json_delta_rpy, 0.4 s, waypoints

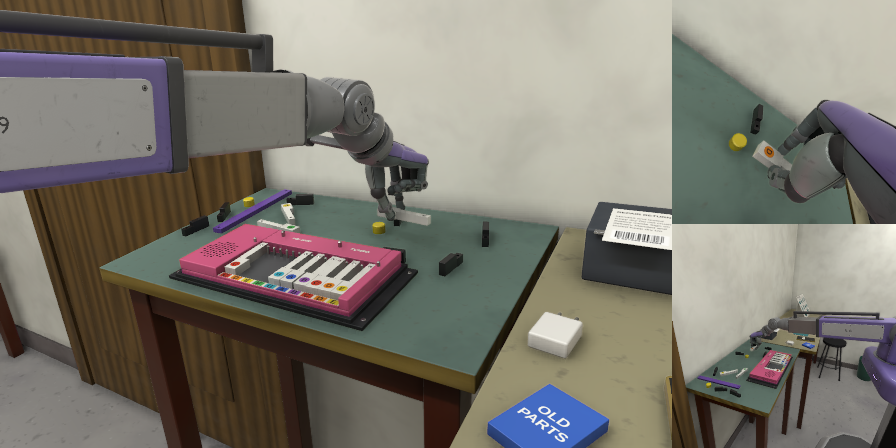R 775 -179 919, 13 -3 -99, 97 -21 13, 0, tips 15 34 122, 15 65 123, 7 34 78, -8 30 70, -17 31 63. Base. Camera 31 -453 1214, 83 42 -37, 43 -90 -7

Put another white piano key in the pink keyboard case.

{"arm": {"position": {"x": -65.9, "y": 52.4, "z": 23.1}, "rotation": {"roll": 0.5, "pitch": 1.3, "yaw": 34.1}, "thumb": {"thumb_x": -0.3, "thumb_y": 4.6, "thumb_z": -1.6}, "index": {"index_x": 0.9, "index_y": -3.5, "index_z": -0.9}, "middle": {"middle_x": -0.1, "middle_y": -0.3, "middle_z": 0.3}, "ring": {"ring_x": -0.3, "ring_y": -0.2, "ring_z": -0.9}, "little": {"little_x": 0.6, "little_y": 0.2, "little_z": 0.8}}}
